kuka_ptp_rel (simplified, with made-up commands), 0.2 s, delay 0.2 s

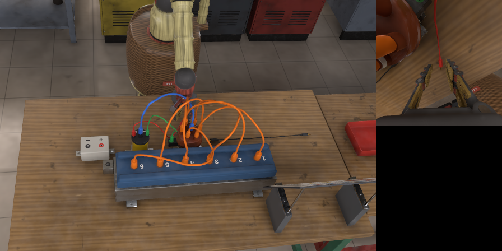R joints 3 -16 87 60 6 56 -146, 502 3 881, -12 10 -99, -65 -76 0, 38. Torso joints 221. Base. Camera 1589 -351 2262, -59 21 -78, 20 97 11

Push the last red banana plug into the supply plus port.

PTP_REL {A1 -0.04, A2 0.32, A3 -0.05, A4 -0.17, A5 -0.05, A6 0.02, A7 -0.03}
